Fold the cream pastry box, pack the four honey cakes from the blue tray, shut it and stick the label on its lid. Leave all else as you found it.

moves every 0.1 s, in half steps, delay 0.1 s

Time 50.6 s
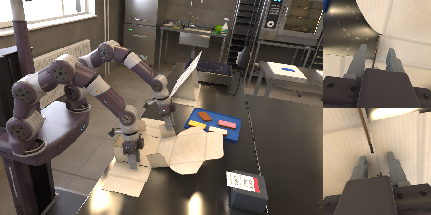C527 R491673448517598497480500402040e425576451 L528656499534594493480500402040e449577526

L496500501
L498500501500500500500
L496498501
L487494505
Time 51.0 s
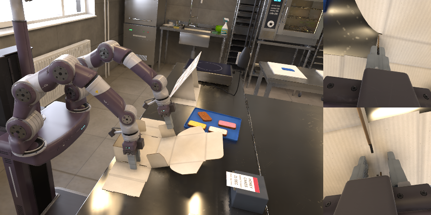C527 R491673448517598497480500402040e425576451 L527657499534594493480500402002e448577526

L473492508
R497512499 L456492508500500500500
L442494509501502502500
L435502510501504502500
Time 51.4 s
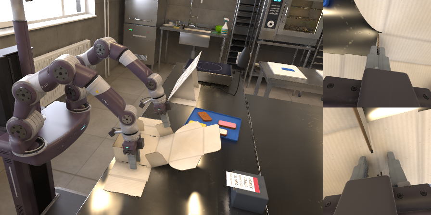C527 R490673448517598497481500402040e425576451 L522655501537593493482500402003e444574527

L434512508501504502500
L438524506501504502500
L445532506501504502500
L455536506503504503500
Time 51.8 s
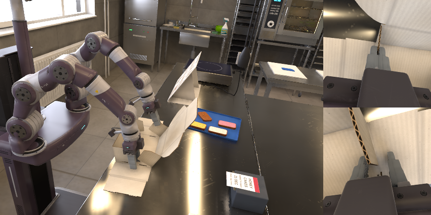C527 R490673448517598497481500402040e425576451 L511656503541591492482499402003e434569530

L467534504503504503500
L479528501
hold
L496516500
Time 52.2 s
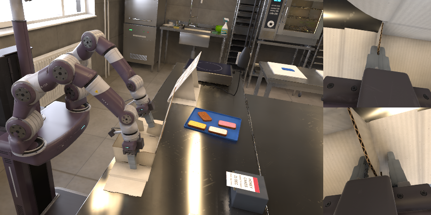C527 R490673448518598497481500402040e425576451 L505660504542590491481499402003e430568532

hold
hold
L496514500502500499500
R499510498 L494514500502500493500
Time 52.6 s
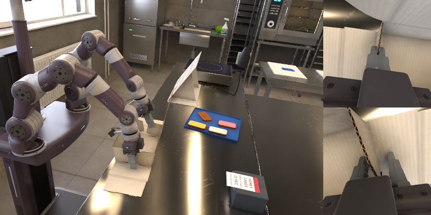C527 R490673448518598497481500402040e425576451 L505660504542590491481499402002e430568531

R499500498 L494512500501502491500
R499490498499500498500 L494510500500502494500
R502484499497498486497 L494508500500500494500
R504480499495496474500 L492508501501500491500
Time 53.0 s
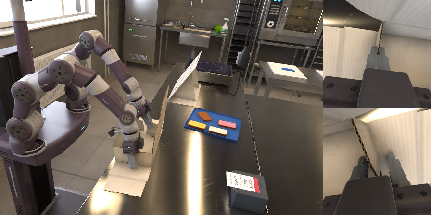C527 R491672448519598497481500402040e424576451 L504661504550586490481500402002e427568532

R504482500495494470500
R503484501495494470500
R501490502497496480500
L497504499
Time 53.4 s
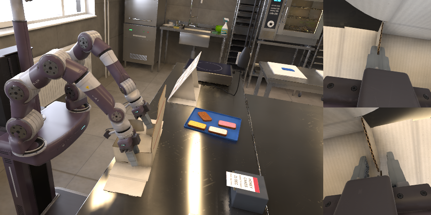C527 R492669448537593494484500401037e416572451 L503661504553584490481500402002e425569533

hold
hold
R501502497500500500483
R500504496500500500463
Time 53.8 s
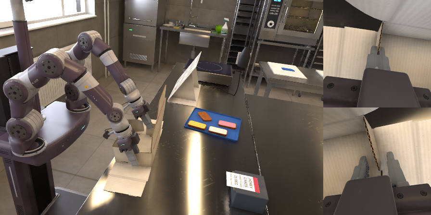C527 R492669448540591494485500401037e415572451 L503661504553584490481500402002e425569533

R501502497
R500500500
hold
hold
hold
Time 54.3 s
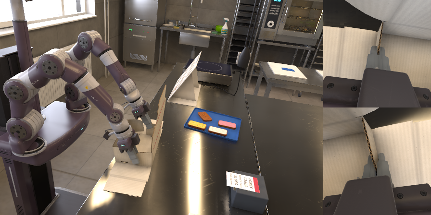C527 R492669447540591494485500401007e416572451 L503661504553584490481500402002e425569533

R500502500
R504508500
R507514502
R510522498
R512530498
R511534496
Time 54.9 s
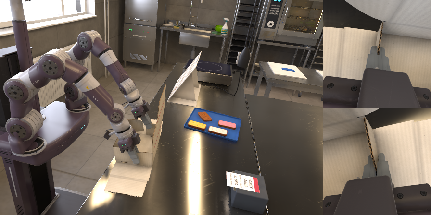C527 R493669448541591494485500401007e417572451 L503661504553584490481500402002e425569533

R509534495
R503524497
R501522497
R499516496
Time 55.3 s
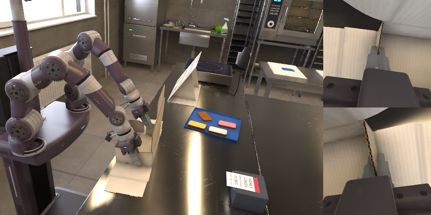C527 R494672448541591494485500401007e419574451 L503662504553584490481500402002e425569533

R499508496
hold
hold
hold
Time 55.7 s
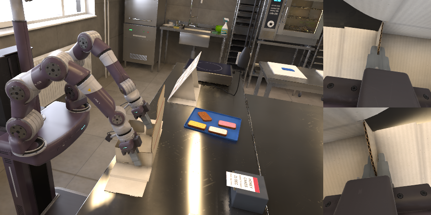C527 R494672448541591494485500401007e419574451 L503662504553584490481500402002e425569533

L500500500501500502524
L498492501501500504500
L493462505504494516500
L488436513505490530500
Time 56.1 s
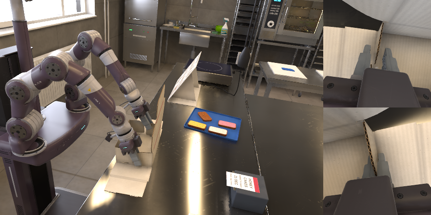C527 R494672448541591494485500401007e418574451 L503661504552585490481500402026e425569533

L489434545501494536500
L497446582493500533486
L504468607490502525500
L510486616489504517500
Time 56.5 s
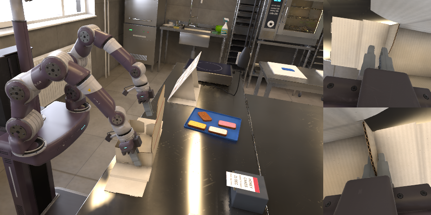C527 R494672448541591494485501401007e419574451 L502648516531595490484495401012e424563537

L514508617491504510500
L515524612493502505500
L510532595496500501500
L509532574498500501503
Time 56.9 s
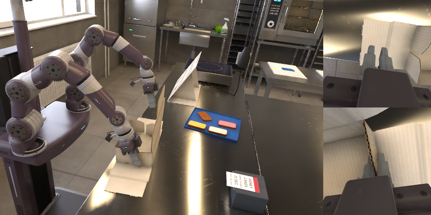C527 R494672448541591494485501401007e418574451 L505650540524596483482487402012e429564545

L505520541
L502508516502500499495
hold
hold
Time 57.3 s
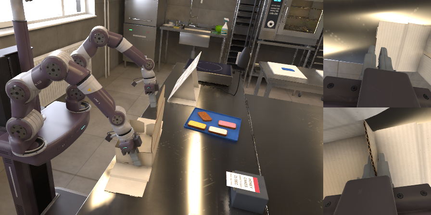C527 R494672448541591494485500401007e418574451 L506654548524595482482486403010e432566548

hold
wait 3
L501498497
hold
hold
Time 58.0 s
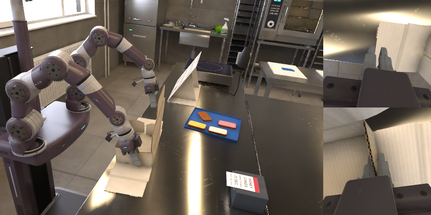C527 R494672448541591494485500401007e419574451 L506654548524595482482487403010e432566548

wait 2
R499504498 L500508504498500501500
R499502498 L500518511496500501500
R497502499504502500500 L501530515496500501500
R497500499509502501500 L499536513496502500500
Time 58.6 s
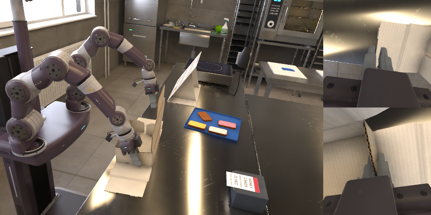C527 R494672448541591494485500401007e419574451 L506655548524595482482486403010e434567549

R497500497511500500500 L497538508
R497500499511500500500 L496536501
R497502499510500498500 L497530499
R497500499510500498500 L497520497
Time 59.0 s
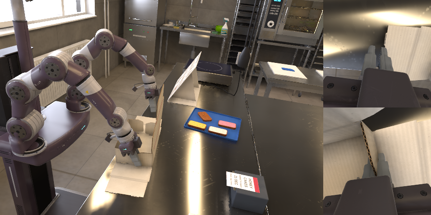C527 R494672447541591499484506401007e418573450 L506663551523595479481483403010e438570551

R497500499508500499500 L497510499
hold
hold
hold
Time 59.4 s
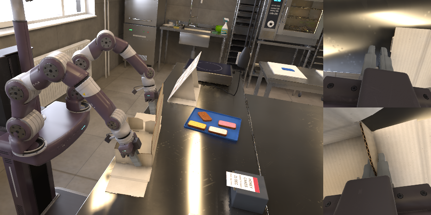C527 R494672447542591504484512402007e418574449 L506667550523595479481483403010e439571551

hold
hold
L497498499
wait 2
L484496487500496500500
L474490476500494500508
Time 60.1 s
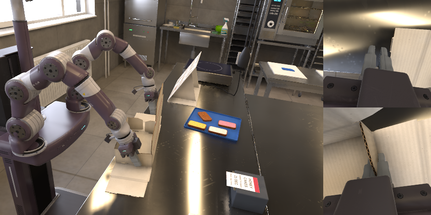C527 R494672447542591504484512402007e418574449 L506667550523595479482483403010e439571551

L479470474500496500500
L491448476500498500523
R501502502500498500500 L494434468
R500500506498498501500 L496432461498500501519
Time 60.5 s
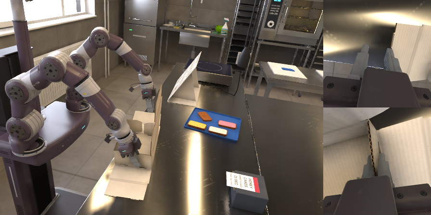C527 R494672447542591503484511402008e418573449 L502660545524595480485484403033e433567548

R500500506496498501500 L496444455
R500500506494498502500 L497462452498502501517
R498500505492498501500 L496478444497502499500
R498502505492498501500 L495488436495502498514
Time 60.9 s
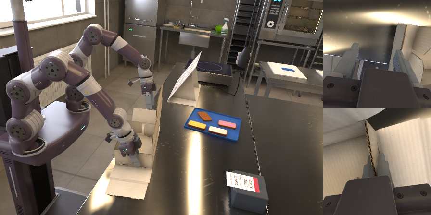C527 R494672447541591498484505401008e419573450 L502650536524595480484483403068e427564545

R499506503494500500500 L492498428488502496500
R499512503494500500500 L491504426482504498513
L495512425477506500500
L498516426475508501500
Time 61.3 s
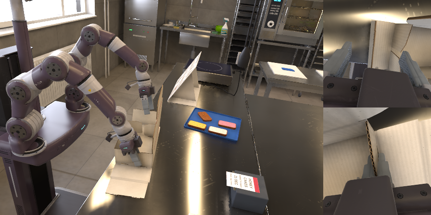C527 R495672448541591494485501401008e419574451 L500650521525592471482475405094e425563542

L495522431475508501500
L496524438479506501496
L495520448487504501500
L494510455496502500474
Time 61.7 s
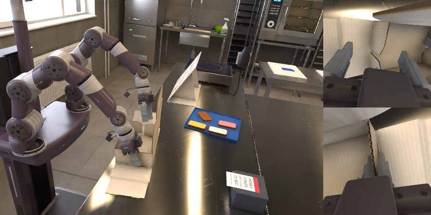C527 R495672448540591494485501401008e419574451 L499655507522587456478461411090e430566540

L493500458504498499500
L492494462510496498496
L493494477514496497500
L496498491516496498500
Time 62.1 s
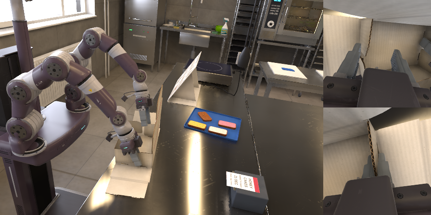C527 R495672448540591494485501401008e419574451 L498655498523589461479465409060e429566537

L496506500521494499500
L498510501523494498500
L498506501516496498500
L500500500506498498500
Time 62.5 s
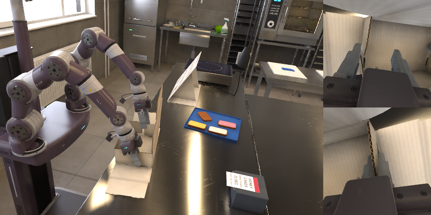C527 R495672448540591494485501401008e419574451 L497657498526593475483479404060e429565534

hold
hold
hold
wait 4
R497514497 L500466506
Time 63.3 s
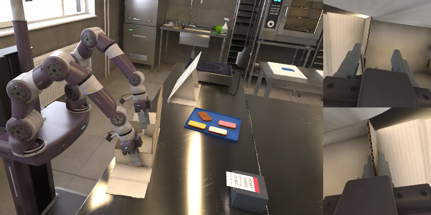C527 R495672448540591494485501401008e419574451 L497657498526593476483480403060e429565533

R497516497 L500436517500500500460
L501440553496500500460
L506466590491502499461
L508486610491502499500
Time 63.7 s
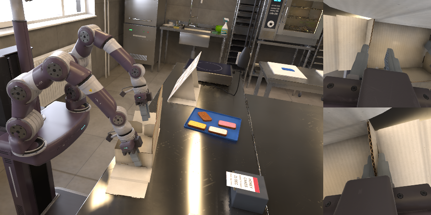C527 R495672448540591494485501401008e420574451 L497648503527593475483479404021e424562537

L508498617493500498500
L508510617
L510518616500500500500
L510530612500500500500
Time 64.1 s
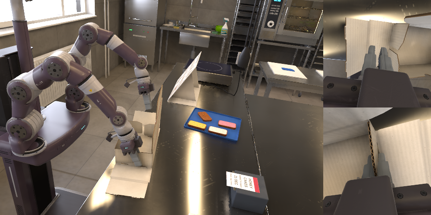C527 R495672448540591494485501401008e420574451 L500647527527591469482473405010e423562544

L508548602498500501500
L504576567496502500500
L499598526493502498500
L497588486495502498500
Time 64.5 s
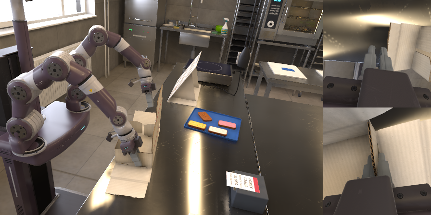C527 R495672448540591494485501401008e420574451 L502657547527590466481470406010e431567552

L494562462497500499504
L494530455
L494502462499500498509
L496476467
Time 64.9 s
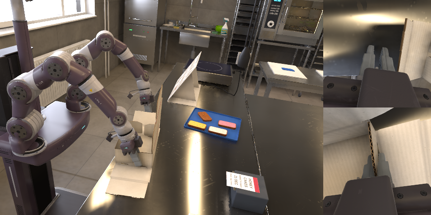C527 R495672448540592494485500401008e420574451 L502671542527589463480468408014e438571552

L496462467500500500514
L497454463
L496454461500500500521
L497450458503500501500
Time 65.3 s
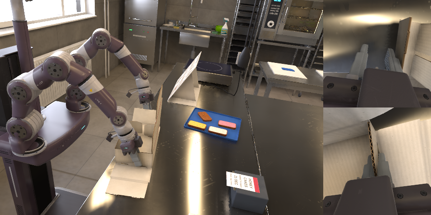C527 R495672448540592494485500401008e420574451 L501664535527589463480468408035e433568548

L498450454503500503522
L497454448503500503500
L497464441503498501516
L497478429496500501500
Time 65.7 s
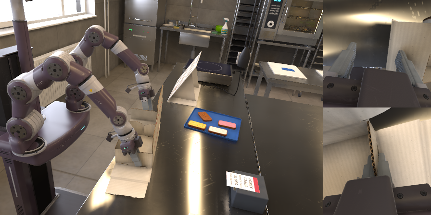C527 R495672448540591494485500401008e420574451 L500655525526590465480470407078e428564544

L496494422489504504500
L496510427484506504500
L495520436484504502496
L495518446487504501500
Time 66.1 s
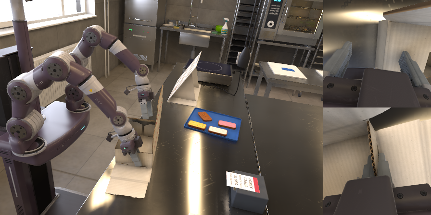C527 R495672448540591494485500401008e420574451 L499653510523589460480465409093e428564540

L494512455496502500474
L493504458504500499500
L492498462510496498496
L493496475515496499500
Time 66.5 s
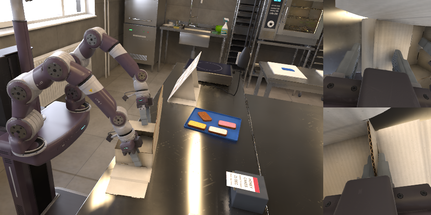C527 R495672448540591494485500401008e420574451 L498655500523587457479461410063e430566537

L494500489519496499500
L496506500523494498500
L496510501523492498500
L498508501515496499500
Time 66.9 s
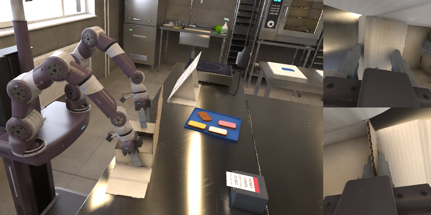C527 R495672448540591494485501401008e420574451 L497656497525592470482474405060e429564534

hold
L500500500502500499500
hold
hold
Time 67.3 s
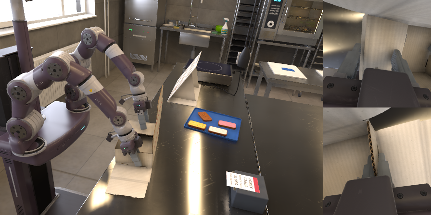C527 R495672448540591494485501401008e420574451 L497657497526594476484480403060e429565533

L497512499503498497497
L497526499507498495500
L498534505512496493491
L498536511517494489487
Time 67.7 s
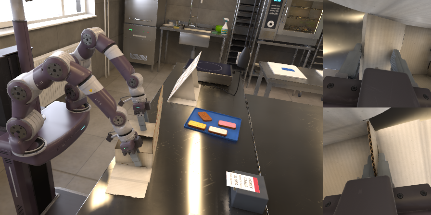C527 R495672448540591494485501401008e420574451 L497659497528594479485482403057e429565532

L496540512518494487500
L498538511516494485492
L501528515511494485500
L502518516510496486489
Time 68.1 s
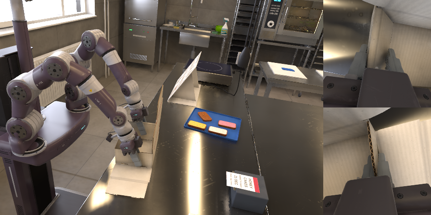C527 R495672448540591494485501401008e420574451 L497667499537592491488495401037e430567529

L503502518509496490500
L502500523511496496490
L504498526513494499490
L504498526515494499490
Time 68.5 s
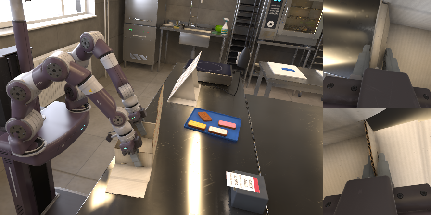C527 R495672448540591494485501401007e420574451 L497668502544590496490500400027e429568528

L503498518513494499490
L502500510511496500497
L501506504510496498500
L502512499510496498500
